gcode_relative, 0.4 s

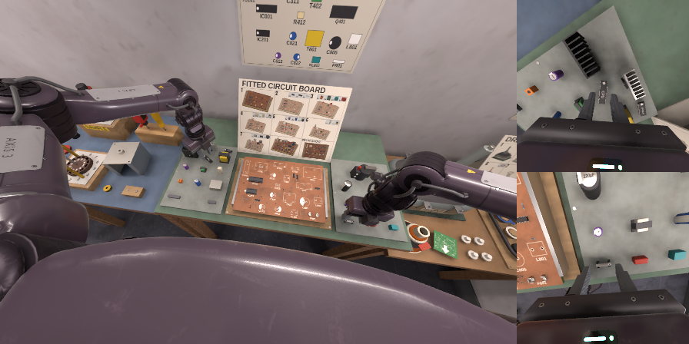R 339 -283 45, 0 0 -100, -5 -100 0, 46. L 529 298 39, 0 0 -100, 83 -56 0, 27. Base. Camera 123 10 629, 51 8 -85, 15 -99 0

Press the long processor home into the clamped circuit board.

T2 G91 G1 X-0.1 Y0.5 Z-11.3 A0.0 B0.0 C-0.5 S27.4
